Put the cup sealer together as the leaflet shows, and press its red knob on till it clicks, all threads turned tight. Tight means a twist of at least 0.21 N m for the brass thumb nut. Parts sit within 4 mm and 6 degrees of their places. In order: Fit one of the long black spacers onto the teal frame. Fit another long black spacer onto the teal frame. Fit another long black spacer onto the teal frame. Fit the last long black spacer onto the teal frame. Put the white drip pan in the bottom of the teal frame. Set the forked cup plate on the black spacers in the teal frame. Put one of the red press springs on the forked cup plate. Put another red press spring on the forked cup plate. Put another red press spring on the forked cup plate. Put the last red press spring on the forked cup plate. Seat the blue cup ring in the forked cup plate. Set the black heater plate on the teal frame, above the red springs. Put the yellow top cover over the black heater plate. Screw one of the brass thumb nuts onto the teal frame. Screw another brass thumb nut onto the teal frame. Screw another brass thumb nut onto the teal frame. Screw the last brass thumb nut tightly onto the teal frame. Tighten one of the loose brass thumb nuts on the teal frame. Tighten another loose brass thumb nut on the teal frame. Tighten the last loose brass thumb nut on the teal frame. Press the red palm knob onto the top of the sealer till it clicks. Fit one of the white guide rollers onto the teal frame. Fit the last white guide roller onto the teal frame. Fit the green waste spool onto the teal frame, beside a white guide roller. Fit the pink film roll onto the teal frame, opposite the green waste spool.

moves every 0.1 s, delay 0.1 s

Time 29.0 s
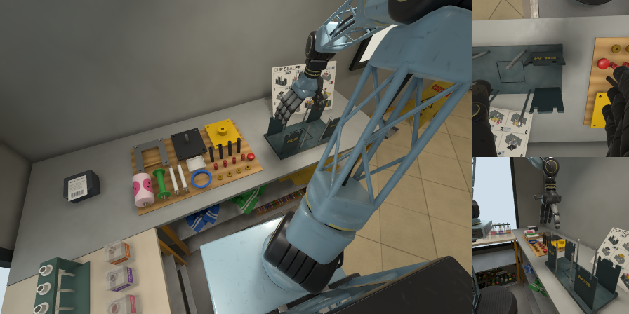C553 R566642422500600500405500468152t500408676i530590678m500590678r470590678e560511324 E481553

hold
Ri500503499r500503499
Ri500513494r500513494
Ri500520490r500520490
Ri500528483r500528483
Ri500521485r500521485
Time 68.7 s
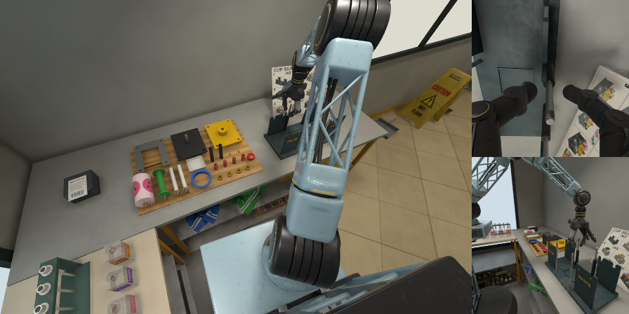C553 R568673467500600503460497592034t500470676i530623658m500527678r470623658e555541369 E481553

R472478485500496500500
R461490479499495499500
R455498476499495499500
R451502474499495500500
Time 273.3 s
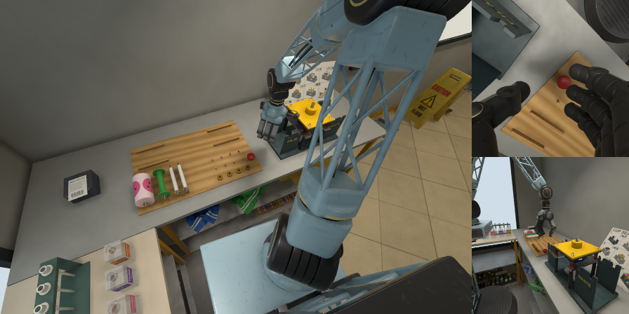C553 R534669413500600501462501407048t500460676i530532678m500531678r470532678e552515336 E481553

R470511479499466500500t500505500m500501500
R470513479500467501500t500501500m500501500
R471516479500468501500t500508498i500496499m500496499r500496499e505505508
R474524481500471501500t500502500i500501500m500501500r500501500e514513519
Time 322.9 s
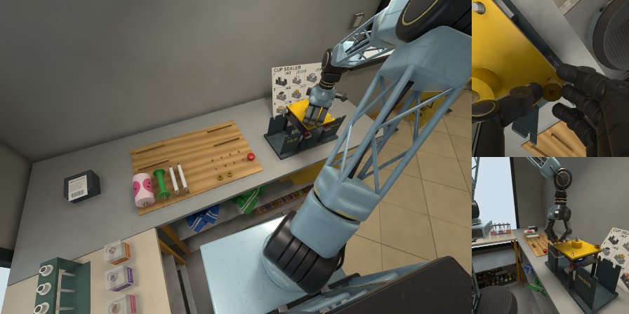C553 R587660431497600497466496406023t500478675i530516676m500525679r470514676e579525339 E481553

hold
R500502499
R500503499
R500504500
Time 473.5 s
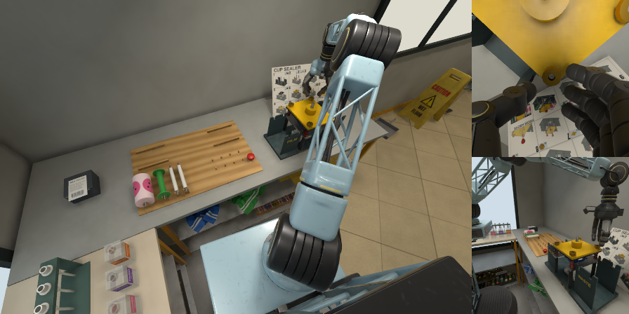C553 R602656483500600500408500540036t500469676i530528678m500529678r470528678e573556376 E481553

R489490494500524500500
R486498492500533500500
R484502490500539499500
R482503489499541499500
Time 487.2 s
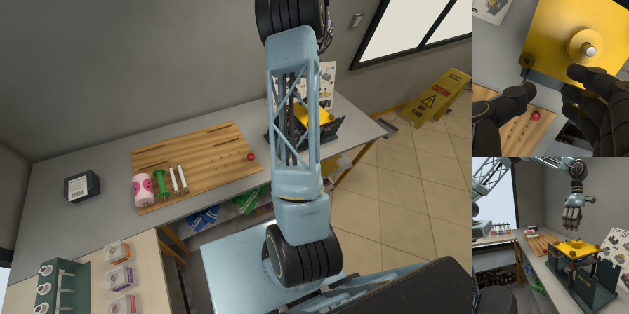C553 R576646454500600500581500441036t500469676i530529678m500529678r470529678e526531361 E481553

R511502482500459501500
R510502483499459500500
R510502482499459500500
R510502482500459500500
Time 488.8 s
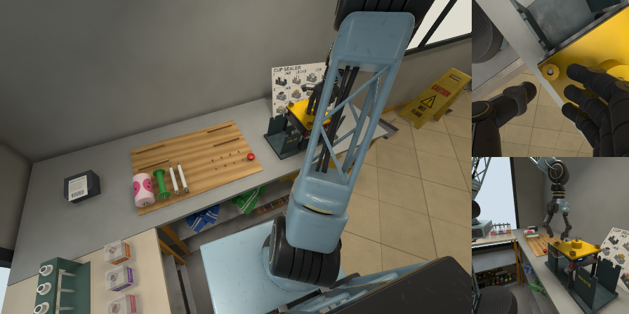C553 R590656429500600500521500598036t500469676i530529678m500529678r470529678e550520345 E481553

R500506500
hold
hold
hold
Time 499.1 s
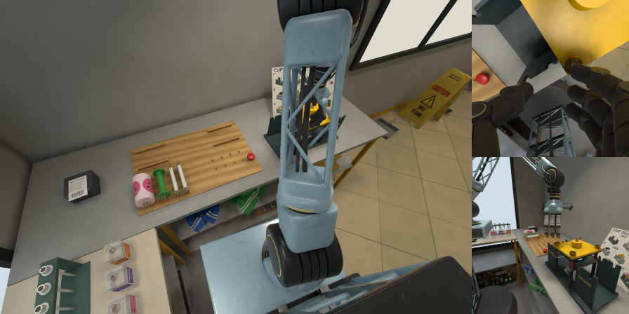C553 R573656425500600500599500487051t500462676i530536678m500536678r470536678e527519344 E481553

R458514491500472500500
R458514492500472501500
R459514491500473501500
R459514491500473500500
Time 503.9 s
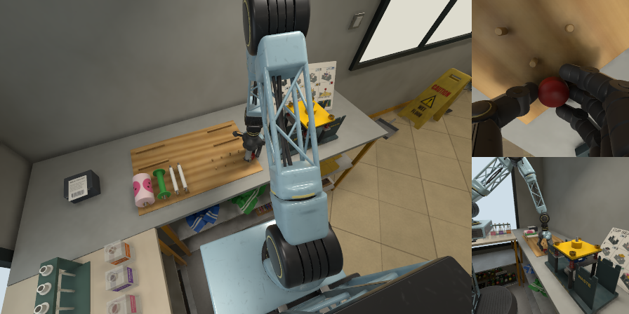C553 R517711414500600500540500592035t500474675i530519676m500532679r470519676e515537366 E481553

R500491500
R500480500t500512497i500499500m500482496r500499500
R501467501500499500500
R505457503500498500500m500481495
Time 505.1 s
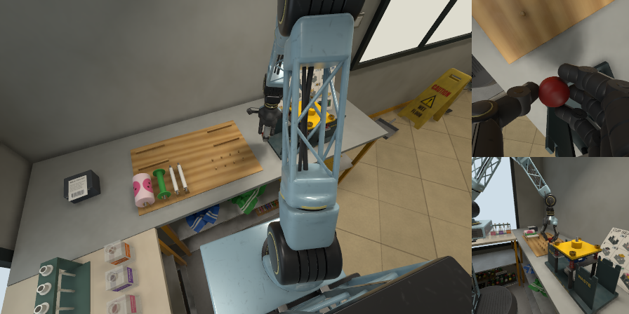C553 R537677426500600500514500599035t500474676i530518676m500533680r470518676e530522349 E481553

R533478518500488500500i500499500m500479495r500499500
R533479518500488500500
R534478518500488500500
R533478518500488500500
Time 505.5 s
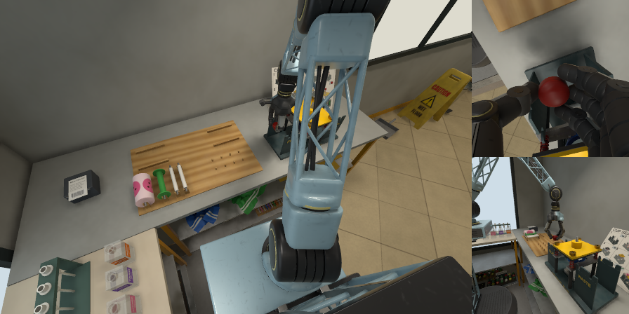C553 R551668433500600500496500600035t500474676i530517676m500533680r470517676e538521349 E481553

R533478518500487500500
R533478518500487500500
R534478518500488500500
R533478518501488500500
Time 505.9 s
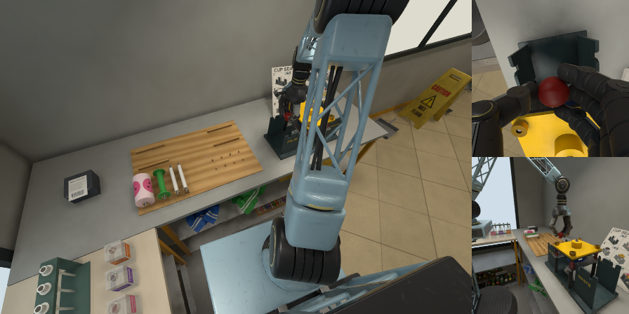C553 R565659440500600499478501598035t500474676i530517676m500533680r470517676e545522349 E481553

R532479518501488500500
R533478518500488500500
R533478518500488500500
R533478518500488500500
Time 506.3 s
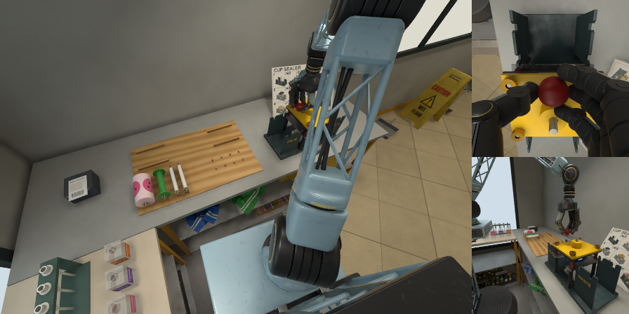C553 R578649448500600500461500592035t500474676i530517676m500532680r470517676e552524351 E481553

R533478517500488500500
R532479517500488500500
R530480517500489500500
R525485514500491500500
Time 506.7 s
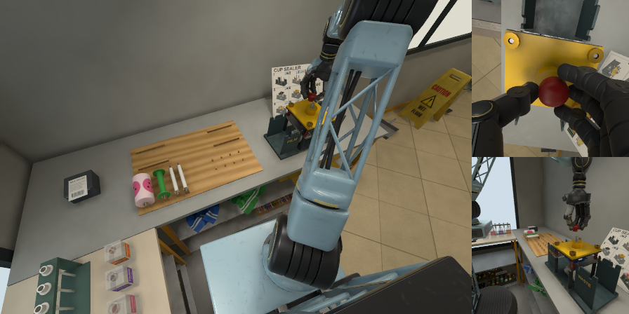C553 R591641455499600499446500584035t500474676i530517676m500532680r470517676e559528354 E481553

R521491512501492500500
R515501508501494500500
R510512504
R504517502500499499500
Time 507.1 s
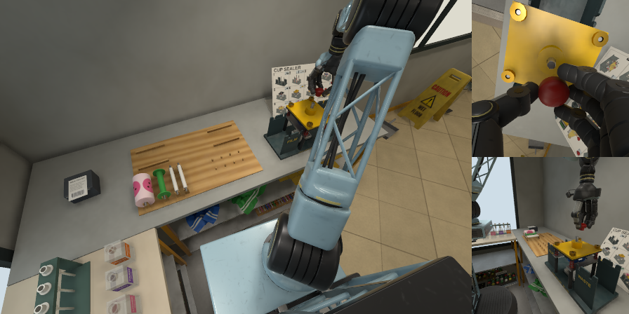C553 R598640458499600500439499579035t500474676i530517676m500532680r470517676e564531356 E481553

R501515501
R499509500
hold
hold
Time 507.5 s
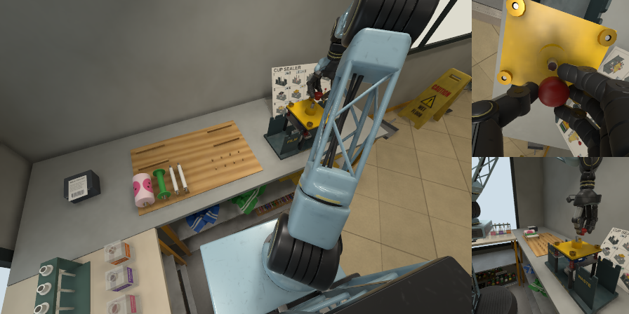C553 R599645459500600500439500579035t500474676i530517676m500532680r470517676e564533358 E481553

hold
hold
R494500495
R489502490
R488504489t500511497m500479494
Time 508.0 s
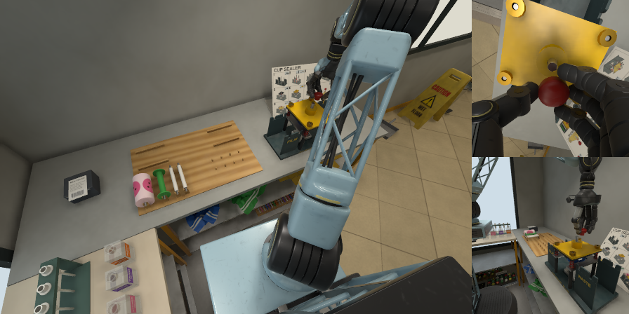C553 R597645457500600500439500579035t500474676i530517676m500532680r470517676e562531356 E481553

R491505492
R496504496
hold
R500500499
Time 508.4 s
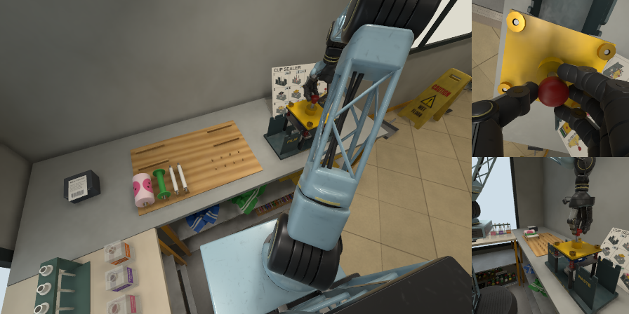C553 R594647455500600500439500579035t500474676i530517676m500532680r470517676e562530355 E481553

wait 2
R500501500
R500503500
R500505500
R500504500
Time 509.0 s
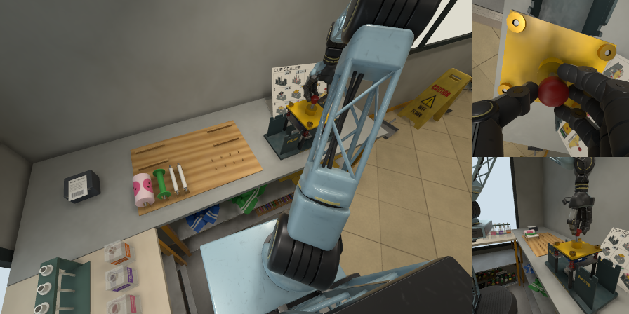C553 R594648454500600500439500579035t500474676i530517676m500532680r470517676e562530355 E481553

R500504500
R500504499
R500504499
R500503500
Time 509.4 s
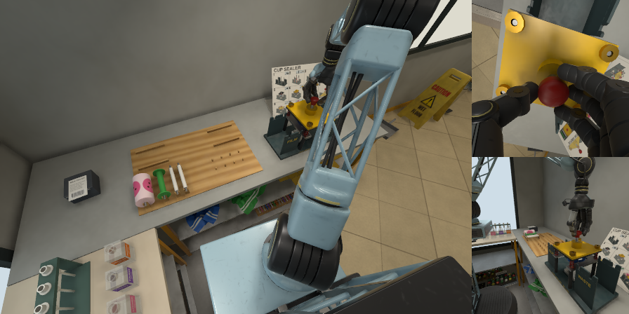C553 R594650454500600500439500579035t500474676i530517676m500532680r470517676e562530356 E481553

R500504500
R500504500
hold
R500500500
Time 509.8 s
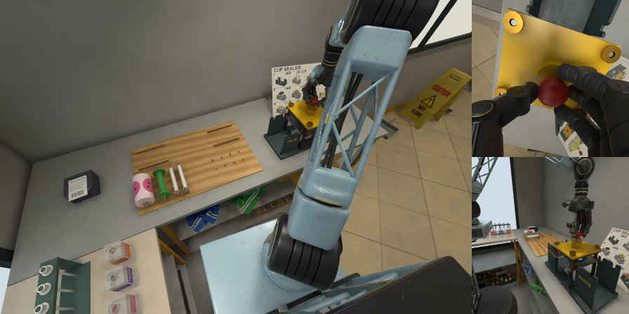C553 R594651455500600500439500579035t500473676i530517676m500532680r470517676e562531356 E481553

hold
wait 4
Rt500515495i500498499m500477492r500498499
R500503499t500518494i500497499m500476492r500497499
R500505499
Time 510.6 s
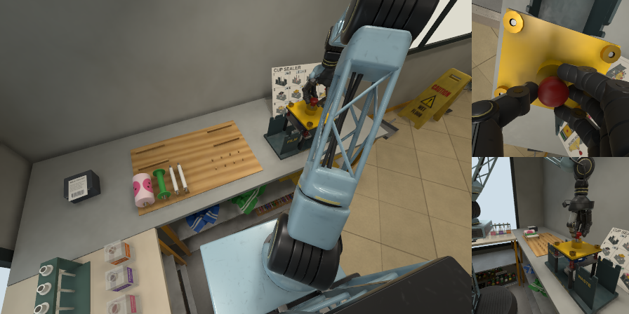C553 R594651455500600500439500579035t500473676i530516676m500532679r470516676e562531356 E481553

R500506500t500519494i500497499m500475492r500497499
R499508500t500518494
R499510500
R499512500
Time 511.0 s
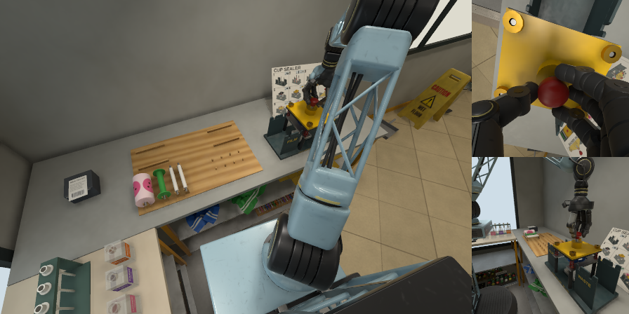C553 R594651455500600501439499579034t500474676i530513675m500532678r470513675e562531357 E481553

R499514500t500522491m500480496
R499515500
hold
hold
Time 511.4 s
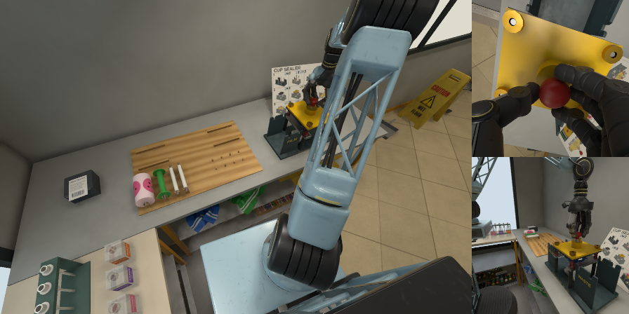C553 R595652455500600501439500579034t500477674i530513675m500535679r470513675e563531357 E481553

hold
Rt500516495
R500501501500500500500
hold
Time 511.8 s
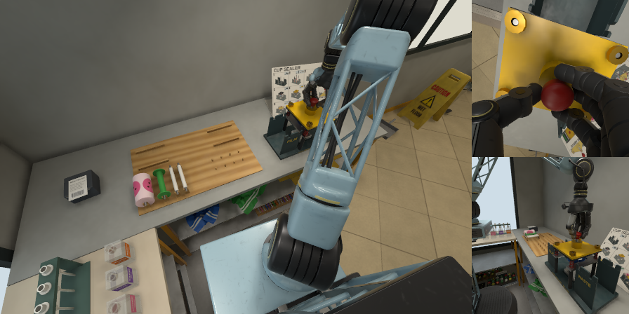C553 R595653454501600500439501580032t500479673i530513675m500534680r470513675e562531357 E481553

hold
hold
R500500500500500500500
hold
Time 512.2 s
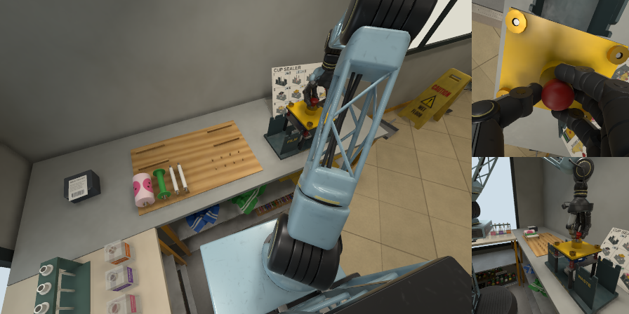C553 R595653454501600499439501580032t500479673i530514675m500535680r470513675e562531357 E481553

hold
hold
R500501501t500513496m500479495
R498504502t500505498i500499500m500491498
R496508504501499502500t500499500i500501500m500500501
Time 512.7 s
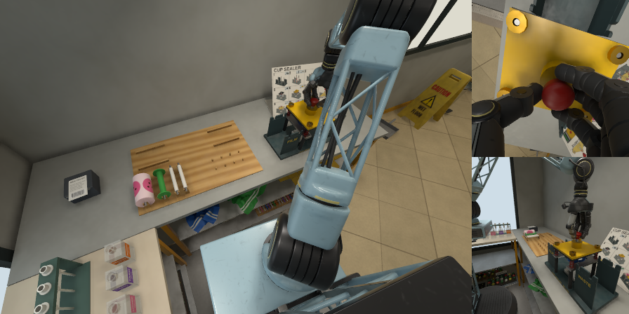C553 R595653454502600499440502580033t500479673i530514675m500536680r470513675e562531357 E481553

R496509504m500501500r500501500
Ri500502500m500502500r500502500
Rt500501499i500502500
Rt500499499i500503500m500503499r500503500
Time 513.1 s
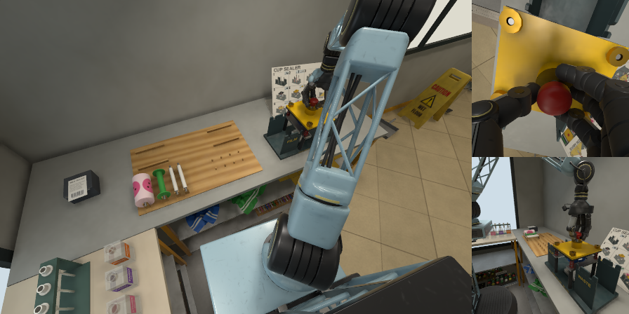C553 R594655454500600500439500579037t500476674i530515675m500537681r470514675e563532358 E481553

Rt500494500i500509501m500505499r500509501
Rt500488501i500515502m500505498r500516502
Rt500482502i500518503m500506499r500519503
Rt500487502i500515502m500504499r500515502
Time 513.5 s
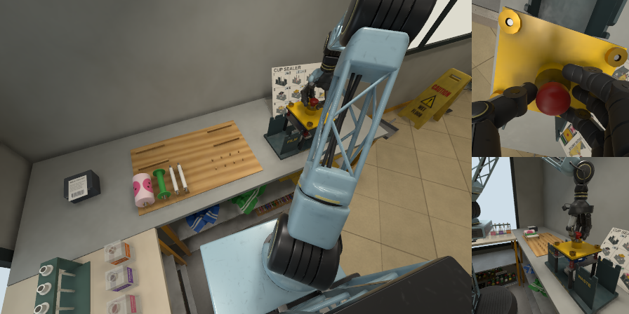C553 R594655455500600500439500579052t500466675i530529677m500542679r470529677e563532358 E481553

Rt500493501m500501499r500509501
Rm500498499
hold
Ri500501500m500497500r500502500
Rm500497500
Rm500497500
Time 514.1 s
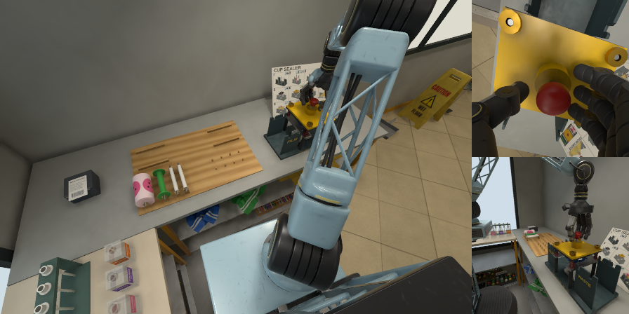C553 R594655454500600500439500579058t500459676i530538678m500541678r470538678e563532358 E481553

R500497500
R500493500
R500487500
R500483500
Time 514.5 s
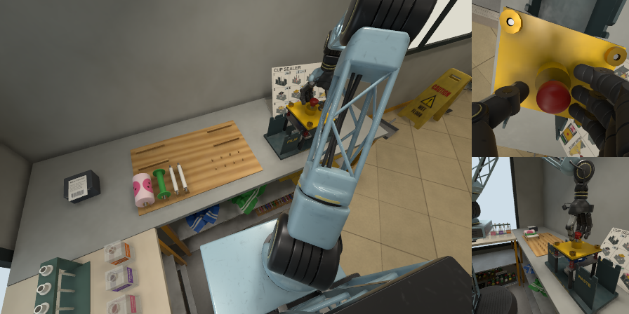C553 R594653454500600500439500579056t500459676i530538678m500539678r470539678e562531357 E481553

R500485500
R500489500
hold
R500498500
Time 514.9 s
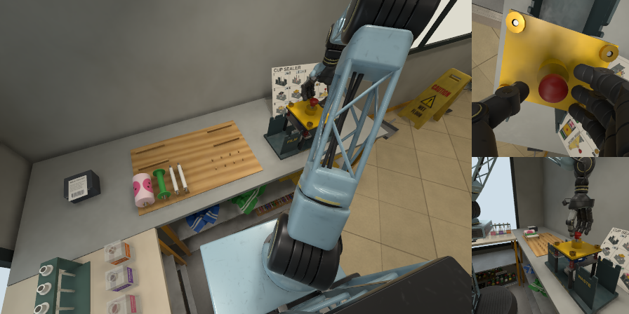C553 R594648454500600500439500579056t500459676i530538678m500539678r470539678e562530355 E481553

hold
hold
R500494500
R499488499
R494483497500499501500
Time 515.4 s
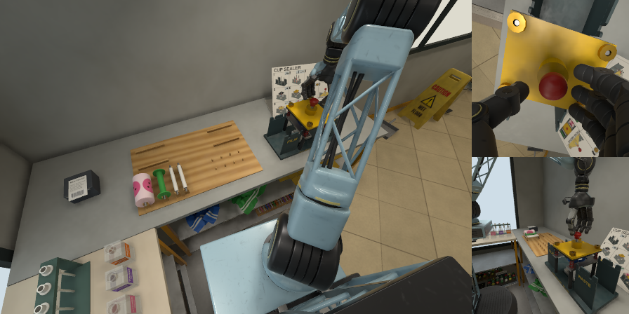C553 R594645454500600500439500579056t500459676i530538678m500539678r470539678e561529354 E481553

R487486494499497502500t500502500i500499500m500498500r500499500
R477494489499495503500t500505500i500495500m500495500r500496500
R468504485499493504500t500509500i500492500m500492500r500492500
R462510482499491504500t500511500i500489500m500490500r500490500
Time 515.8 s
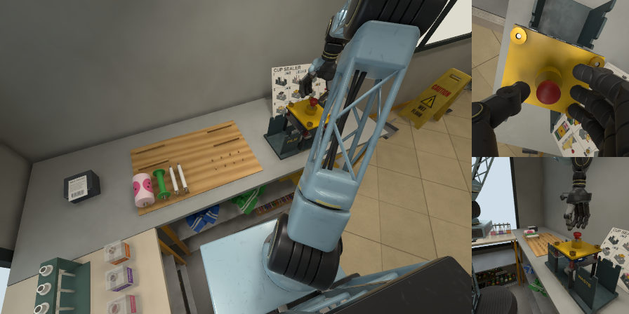C553 R585643450496600499434498575048t500463676i530534678m500535678r470535678e559526350 E481553

R460512481498490505500t500502500i500499500m500499500r500500501
R459512481498490506500t500508498i500496499m500496499r500497500
R459511480498491506500t500502500i500498500m500498500
R459511480499491506500t500504500i500496500m500496500r500495500
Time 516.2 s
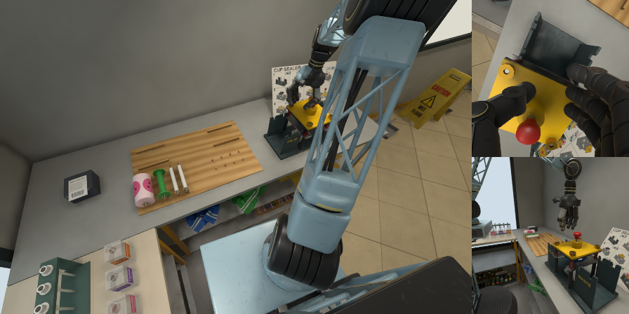C553 R569648442490599496424495565035t500471675i530528677m500529678r470530678e557522347 E481553

R459511480499490506500m500496501r500496501
R459512481499490506500t500505499i500498500m500498500r500498500
R459512481499491506500t500513496i500493498m500493498r500493498
R459512480499491506500t500501500i500499500m500498499r500498499
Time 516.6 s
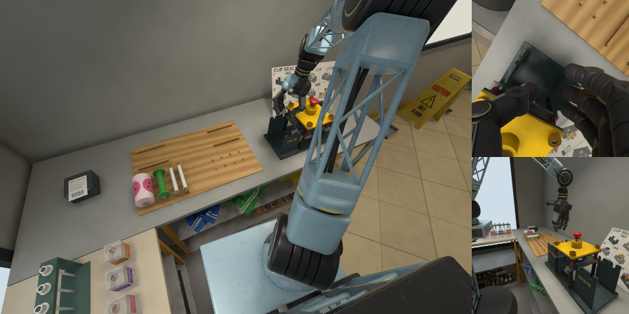C553 R552653434483598493417489554026t500476674i530525677m500525678r470526678e555520344 E481553

R459512480500491506500t500496502i500501501m500501501
R459512480500491506500r500502501
R458512481500491507500t500496501m500502501
R458512480500490507500
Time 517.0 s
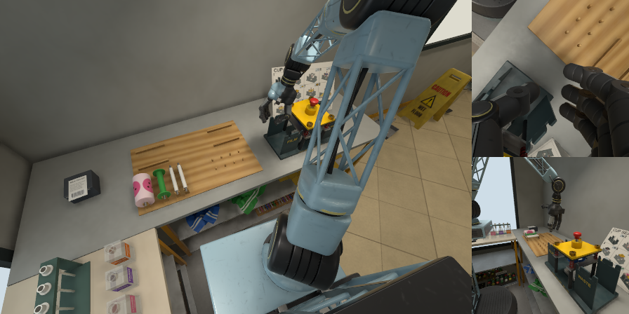C553 R534658426476597490411482543029t500473676i530525678m500525678r470525678e553519343 E481553

R459512481500491507500
R459512480500491506500
R459512480501491506500
R459512480501491507500
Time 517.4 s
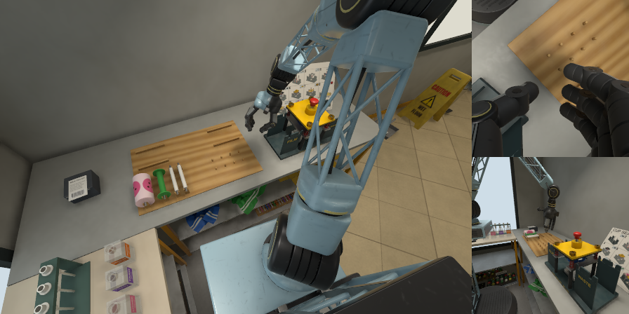C553 R517663418470594487408475530030t500472676i530525678m500526678r470526678e552519343 E481553

R459512481501491507500
R460512481501491507500
R459512481502491507500
R459511480502492507500
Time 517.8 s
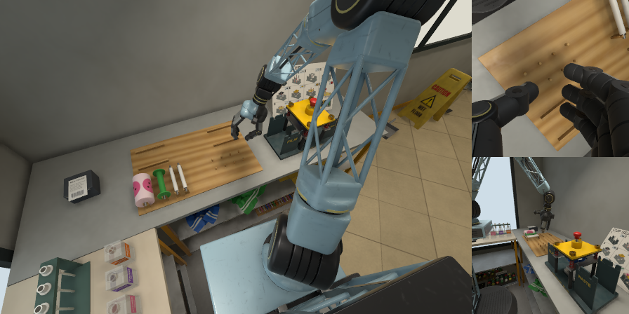C553 R500668410463592484408466518030t500472676i530525678m500526678r470526678e552521346 E481553

R459512480502492507500
R459512480502491507500
R459512480502491507500
R459512481502492508500
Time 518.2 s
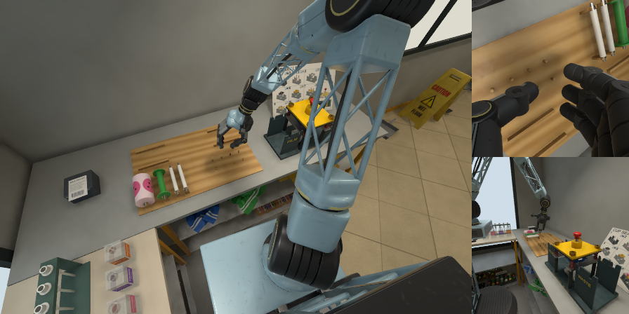C553 R483673402457588482410457505030t500472676i530525678m500526678r470526678e551524351 E481553

R460512480502492508500
R460512480502492508500
R459512480503492507500
R459513481503492507500
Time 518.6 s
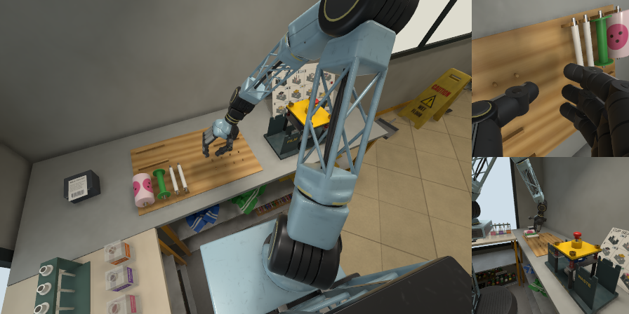C553 R465678394450584479415448493030t500472676i530525678m500526678r470526678e552530358 E481553

R459512481503492508500e498519521
R459512481503493508500e498521522
R459512480503493508500
R460512480503493508500
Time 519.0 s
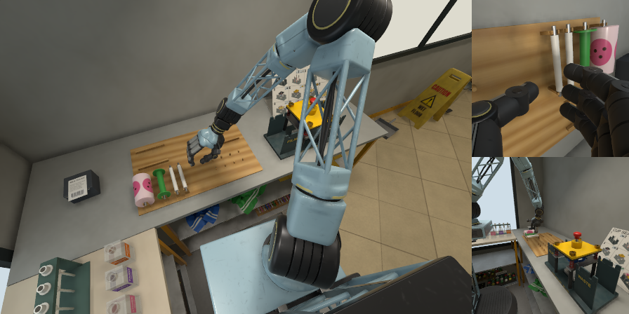C553 R448683386444580477422440482030t500472676i530525678m500526678r470526678e551538367 E481553

R462512481504493507500
R467514484503494506500
R473517487502495505500
R484522493501497504500
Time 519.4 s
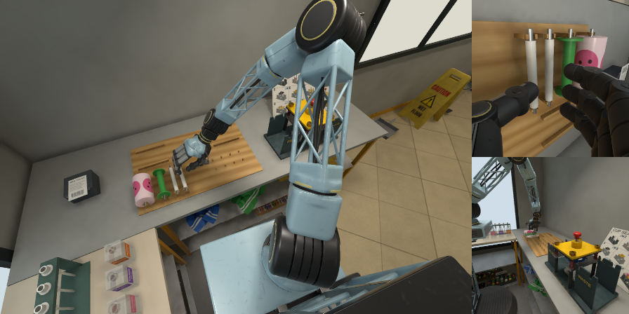C553 R434689379440576474429435473030t500472676i530525678m500526678r470526678e549549377 E481553

R493525497501499502500
R499521499
R500513499
R500506500
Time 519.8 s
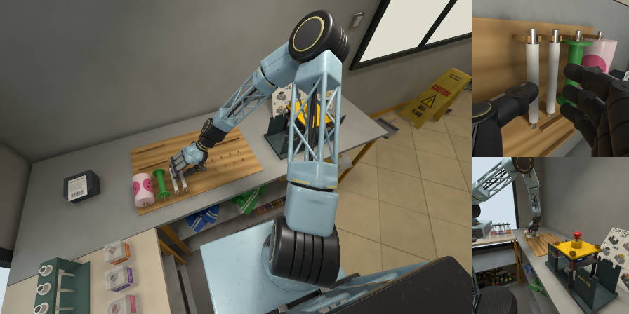C553 R432697378439575474431434471030t500472676i530525678m500526678r470526678e549558383 E481553

hold
hold
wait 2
R499504502
R499509504
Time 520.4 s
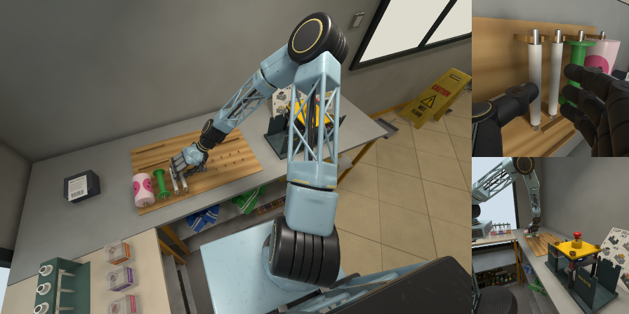C553 R432698378439575475431434471030t500472676i530525678m500526678r470526678e548558384 E481553

R499515506
R499519505501500500500
R499517503
R499511501
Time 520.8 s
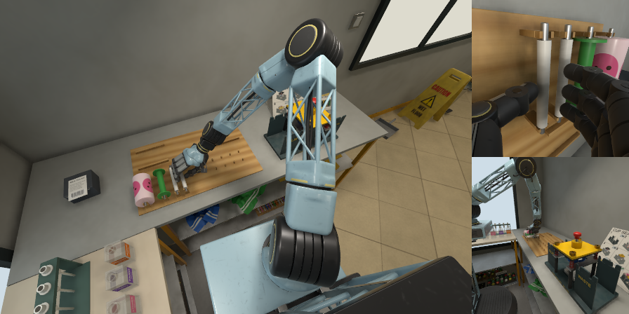C553 R432704380439575475431434471030t500472676i530525678m500526678r470526678e547565388 E481553

R500504500
hold
hold
Rt500503500i500496500m500496500r500497500
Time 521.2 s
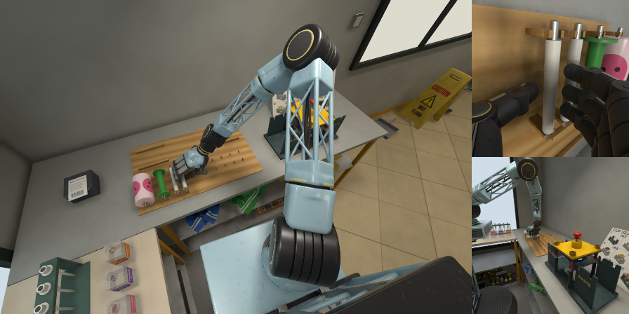C553 R432706380439575475431434471030t500472676i530525678m500526678r470526678e547566388 E481553

Rt500505500i500495500m500494500r500495500
Ri500495500
Rt500505500i500495500m500494500r500495500
Rt500505500i500495500m500494500r500495500
Rt500505500i500495500m500494500r500495500
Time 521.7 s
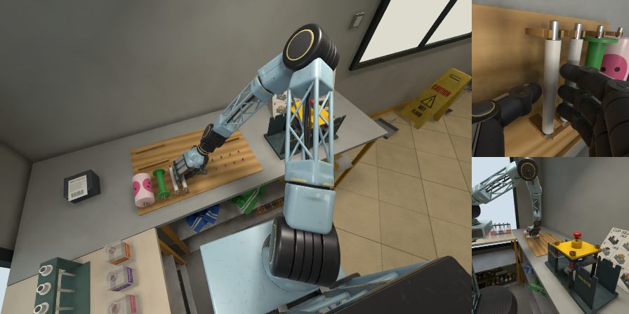C553 R432706380439575475431434471018t500478676i530519678m500519678r470520678e547565388 E481553

Rt500505500i500494500m500499500r500495500
Rt500501500i500499499m500498499r500499500
Rt500503498i500498498m500496498r500499499
Rt500506497i500496498m500494498r500497498
